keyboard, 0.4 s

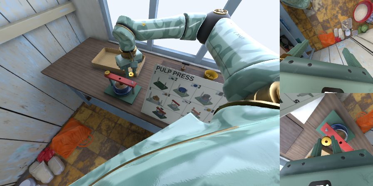R -48 371 350, 0 100 0, -85 0 -53, 29. L -599 228 -122, 0 100 0, -88 0 -47, 110. Base. Head -28 58. Camera 558, 0 85 53, 100 0 0

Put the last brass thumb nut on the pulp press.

R> a3 f10 s4 x28
